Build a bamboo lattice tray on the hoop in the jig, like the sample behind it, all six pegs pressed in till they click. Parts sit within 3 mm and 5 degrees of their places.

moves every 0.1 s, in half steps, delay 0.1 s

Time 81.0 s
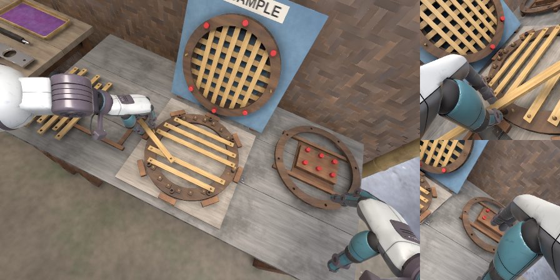C561 R583610257500600500538500593119t521486652i530630654m506630655e622601138 L465653340507600504424508436000t529455654i531422657m507450580e328589294

L582500461503462499500e587470562
L581500463502462501500e601464564
L581500463502460501500e618462563
L582504461500462500500e624468559
L586504460500472500500e626470551
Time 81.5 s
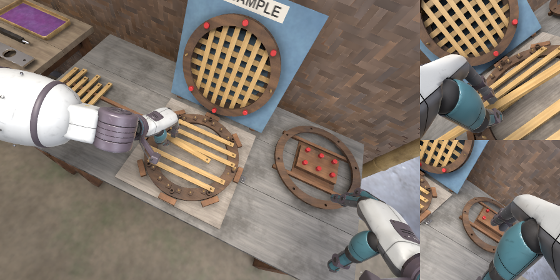C561 R582610257500600500538500593119t521486652i530630654m506630655e622600138 L486653331506600507451509414000t529455654i531422657m507450580e352581309

L584506460501484503500
L565520466501494503500
L542528480
L517520493
hold
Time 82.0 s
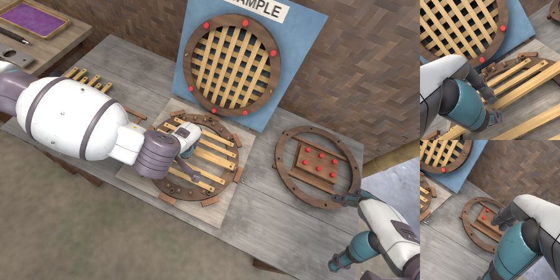C561 R583610257500600500538500593119t521486652i530630654m506630655e622601138 L502657323504600508460509409000t529455654i531422657m507450580e378578319

hold
L501500498
L503502499
L506508500501504503500
L508514502501506503500
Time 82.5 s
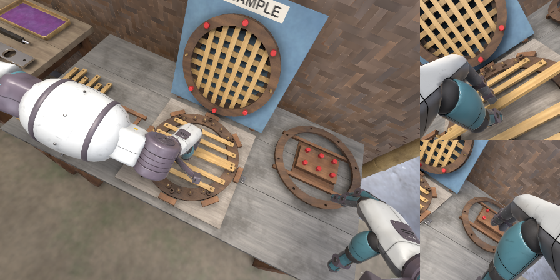C561 R583610257500600500538500593119t521486652i530630654m506630655e622601138 L502657323505600508459509409000t529455654i531422657m507450580e379579319

L506522502501506503500e510502503
L502528501
L501530498
L501528498
L500524500
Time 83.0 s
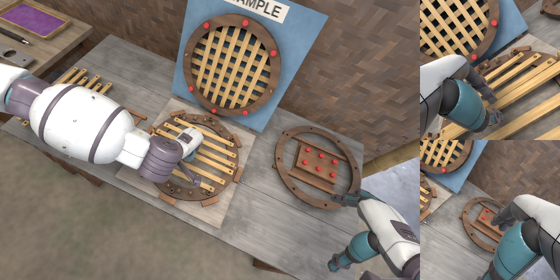C561 R583610257500600500538500593119t521486652i530630654m506630655e622601138 L503663323503600509456509411000t529455654i531422657m507450580e381581321

L500520500
L498516499
L500512500
hold
L500502500
